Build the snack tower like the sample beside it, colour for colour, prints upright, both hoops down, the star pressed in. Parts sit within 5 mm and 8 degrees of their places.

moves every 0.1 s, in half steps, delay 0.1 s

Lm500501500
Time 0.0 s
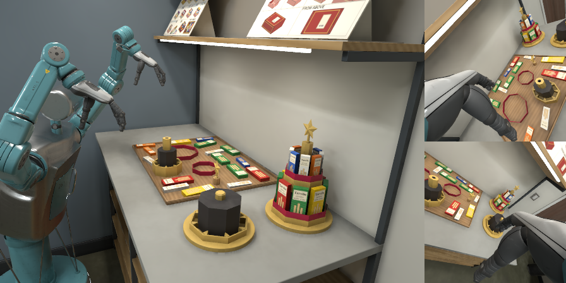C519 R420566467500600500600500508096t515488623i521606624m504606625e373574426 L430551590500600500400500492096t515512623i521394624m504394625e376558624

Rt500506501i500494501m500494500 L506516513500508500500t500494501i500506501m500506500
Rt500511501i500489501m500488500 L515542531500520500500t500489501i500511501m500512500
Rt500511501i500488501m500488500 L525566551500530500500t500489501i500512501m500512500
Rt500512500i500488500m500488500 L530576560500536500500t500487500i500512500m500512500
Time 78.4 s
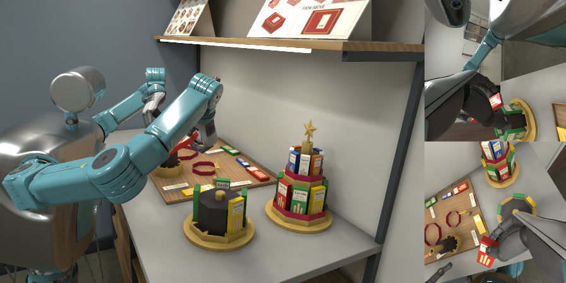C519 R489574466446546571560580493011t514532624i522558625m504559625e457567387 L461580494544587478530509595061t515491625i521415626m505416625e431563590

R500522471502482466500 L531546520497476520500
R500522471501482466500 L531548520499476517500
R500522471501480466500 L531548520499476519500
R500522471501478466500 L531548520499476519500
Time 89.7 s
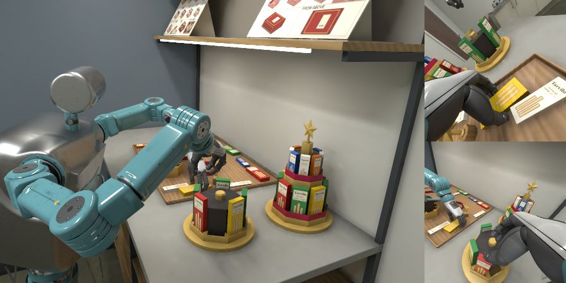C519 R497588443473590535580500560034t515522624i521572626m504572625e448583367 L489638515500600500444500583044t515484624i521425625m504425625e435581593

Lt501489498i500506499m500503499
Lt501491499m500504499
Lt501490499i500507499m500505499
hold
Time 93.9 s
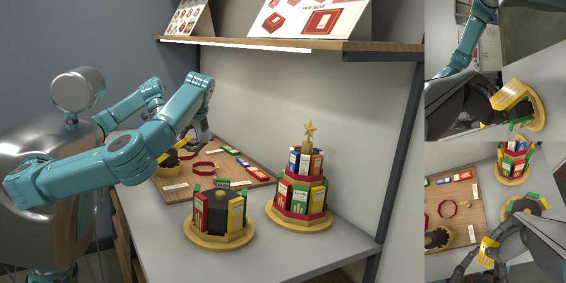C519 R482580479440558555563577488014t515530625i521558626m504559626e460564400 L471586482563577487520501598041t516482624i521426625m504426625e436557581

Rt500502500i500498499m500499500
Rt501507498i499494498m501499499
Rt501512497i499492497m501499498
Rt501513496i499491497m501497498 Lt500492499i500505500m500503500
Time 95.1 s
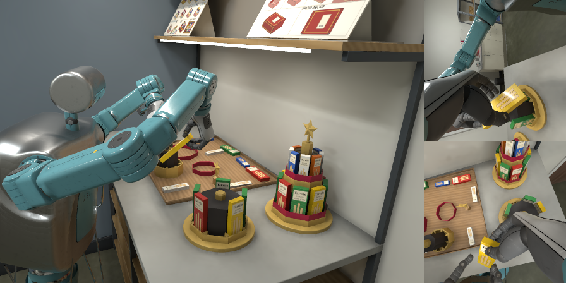C519 R485578479442561554565575486011t515531624i521556626m505558625e460562402 L468581484562577487516504599051t516487625i521421625m504421625e433556583

R512508497485512484500 L524506539477472515500e473516535
R507510496484512482500 L528510538477470515500
R505512496484514482500 L530512537477470515500m500499500
R506514498486514481500 L532516537480470516500
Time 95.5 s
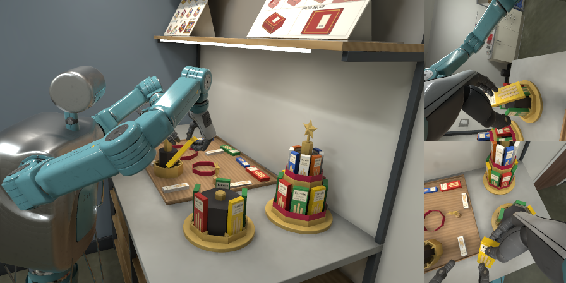C519 R488580478454573551571565472011t515531624i521556626m505558625e459559402 L472583492556582486494521598061t515491625i521416625m504416625e428559590

R506516498486514481500 L532516538480470516500
R503516497486514481500e489480499 L532514537481468514500
R501516498486516481500 L532516537481468514500
R501516498489516483500 L534516536482468516500
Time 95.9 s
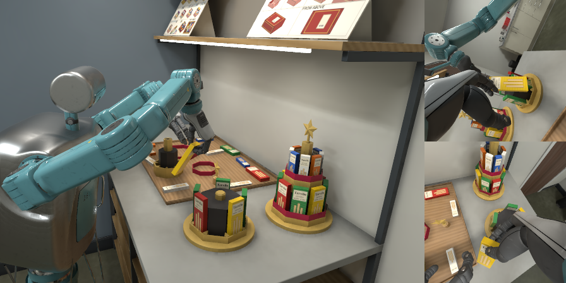C519 R490584477470583547575551458011t515531624i521556626m505558625e457556402 L479586500550586486470532590061t515492625i521416625m504415625e425564595

R503516497489516483500 L537518539482468516500
R504516499488516481500 L539518539484468515500
R502516499488516481500 L539520541484468515500
R502518499490516480500 L541520540486468515500
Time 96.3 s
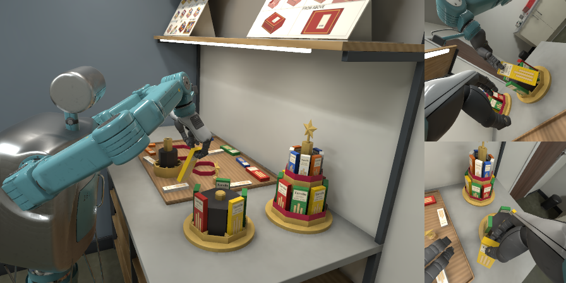C519 R491587477487590542575537445011t515531624i521556626m505558625e455553402 L486590508543589485446538575061t515492625i521416625m504415625e423568598

R503518497490516480500 L545522541486466515500e495504506
R503518497490516480500 L548524542486466515500e501506502
R503518497492516481500 L550524542486466515500e504508501
R504518499492516481500 L552526543486466517500
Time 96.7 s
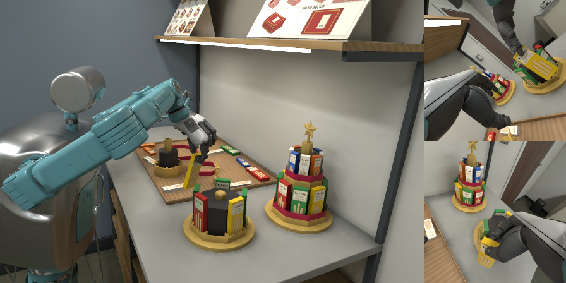C519 R492591476505593536573522435011t515531624i521556626m505558625e454551404 L496595516536592485426538555061t515492625i521416625m504415625e422570599

R503518497492516479500 L555528544488466516500
R503518495494516479500 L557528546489466514500
R505520494495514483500 L562532546489466514500
R508520493495512485500 L566532545490466515500
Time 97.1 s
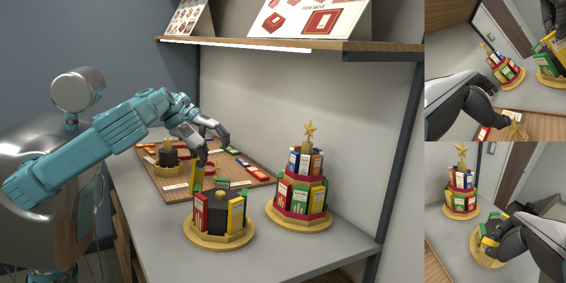C519 R494595475523593530567508426011t515531624i521556626m505558625e454549407 L507601526529594484411533531061t515492625i521416625m504415625e425572598

R511520488496510487500 L569534549490466515500
R512520484497508488500 L570536548490464515500e532502476
R513520481498506494500e500502492 L574538551492464515500e535504469
R515516481 L575538551492464515500e542504465
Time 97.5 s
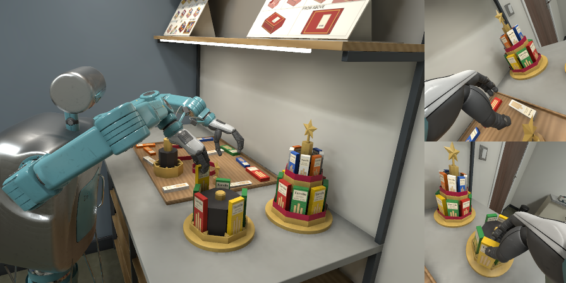C519 R496599472533591526562500421011t515531624i521556626m505558625e454550409 L522609536522596483403523505061t515492625i521416625m504415625e431574594

R511508488 L575540551494464514500
Rt503511497 L575540551494464516500
L575542551494466516500
L575542549496466514500
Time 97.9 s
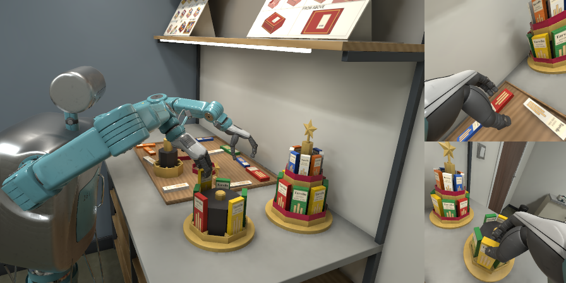C519 R498601470533591526561500421011t515531624i521556626m505558625e454550407 L538617547514598483403510479061t515492625i521416625m504415625e441575586

L569542542497468511500
L560540534499474511500
L539542520500484506500
L521542506501492502500
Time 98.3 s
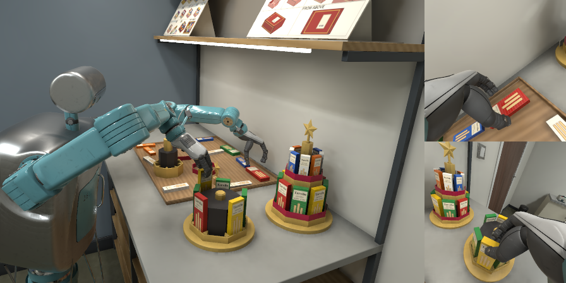C519 R498601470533591526561500421011t516531624i521556626m505557625e454550407 L551626555508598483409500459061t515492625i521416625m504415625e452581571

R498500501 L508526500500496500500
hold
hold
hold
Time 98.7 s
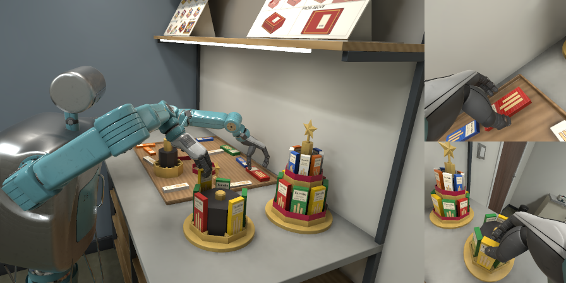C519 R498601470533591526561500421011t516531624i521556626m505557625e454550407 L552631555508598483410500457061t515492625i521416625m504415625e454584567

hold
R501502496499498496500 L503518497
R502504491498496494500 L504536493
R503510491 L504540493
R505512494499500498500 L503532495500502500500
